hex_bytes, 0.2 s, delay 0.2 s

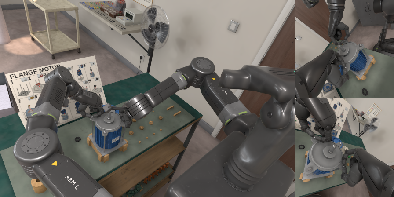R 11 621 584, -1 100 1, -16 -1 99, 0, tips 15 35 106, 25 53 107, 6 45 63, -10 43 56, -22 42 51. L -132 621 596, 5 100 1, -97 5 -24, 0, tips 18 -36 106, 19 -56 108, 7 -45 63, -10 -43 56, -22 -42 51. Base. Camera 1664, 11 62 77, 99 -17 0

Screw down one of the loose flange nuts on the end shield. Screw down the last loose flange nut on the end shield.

8048057FE7FA80680DFFF80080080080080080080080080080080080080080080080080080080480E80DFFF800800800800800800800800800800800800800800800800800800
